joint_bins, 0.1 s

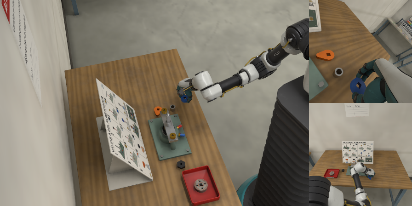R joints -4 29 100 -9 -94 86, 352 -485 71, 0 0 -100, 10 -100 0, 32, tips 15 24 124, 24 71 125, 6 71 125, -9 40 59, -21 40 54. Torso joints 447. Base. Camera 1062 681 1562, -28 -61 -74, -88 48 -5

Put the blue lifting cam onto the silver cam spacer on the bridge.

142 124 126 123 119 120 46 128 128 128 128 128 128 128 128 128 128 128 128 128 128 128 128 128 128 128
